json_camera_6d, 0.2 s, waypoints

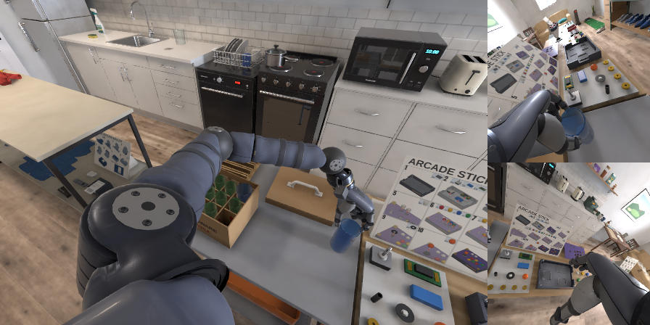R 452 170 118, 0 74 67, 81 -39 43, 96, tips 15 -12 123, 21 106 124, 4 106 125, -13 107 122, -28 104 102. L 318 189 614, -6 86 50, -96 -18 19, 33, tips 15 -13 125, 16 -79 126, 6 -44 71, -10 -40 63, -21 -39 57. Base. Head 54 42. Camera 1475, 0 -74 -67
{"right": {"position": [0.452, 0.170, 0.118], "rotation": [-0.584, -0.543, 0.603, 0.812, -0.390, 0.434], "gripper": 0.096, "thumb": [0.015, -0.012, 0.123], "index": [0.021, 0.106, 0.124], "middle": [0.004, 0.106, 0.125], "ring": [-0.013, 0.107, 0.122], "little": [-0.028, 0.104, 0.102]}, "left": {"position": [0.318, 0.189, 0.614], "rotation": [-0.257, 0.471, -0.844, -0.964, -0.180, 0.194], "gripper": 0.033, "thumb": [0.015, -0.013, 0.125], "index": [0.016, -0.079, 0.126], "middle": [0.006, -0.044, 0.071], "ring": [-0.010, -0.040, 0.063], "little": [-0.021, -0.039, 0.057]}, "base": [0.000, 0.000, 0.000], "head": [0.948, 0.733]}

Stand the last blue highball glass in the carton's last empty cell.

{"right": {"position": [0.452, 0.170, 0.117], "rotation": [-0.584, -0.543, 0.603, 0.812, -0.391, 0.434], "gripper": 0.096, "thumb": [0.015, -0.012, 0.123], "index": [0.021, 0.106, 0.124], "middle": [0.004, 0.106, 0.125], "ring": [-0.013, 0.107, 0.122], "little": [-0.028, 0.104, 0.102]}, "left": {"position": [0.318, 0.160, 0.587], "rotation": [-0.242, 0.482, -0.842, -0.969, -0.167, 0.182], "gripper": 0.018, "thumb": [0.016, -0.031, 0.122], "index": [0.017, -0.060, 0.122], "middle": [0.006, -0.044, 0.068], "ring": [-0.010, -0.040, 0.060], "little": [-0.020, -0.040, 0.055]}, "base": [0.000, 0.000, 0.000], "head": [0.946, 0.733]}
